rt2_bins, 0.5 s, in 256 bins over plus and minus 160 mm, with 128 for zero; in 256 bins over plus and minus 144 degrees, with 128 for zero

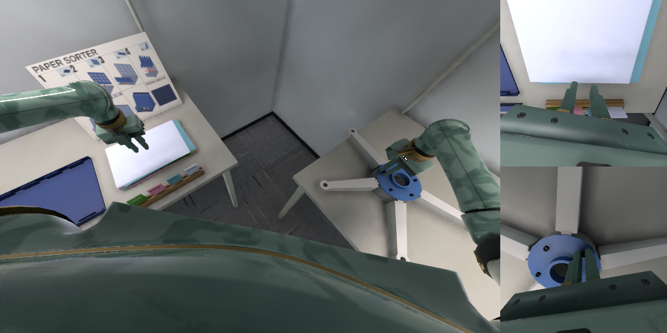R 473 -428 67, 0 -1 -100, 84 55 -1, 8. L 365 454 128, 0 0 -100, 53 -85 0, 24. Base. Camera 114 12 617, 45 9 -89, 19 -98 0

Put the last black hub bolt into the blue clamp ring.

0 128 128 128 128 128 72 255 128 128 128 128 128 128 199 128 128 128
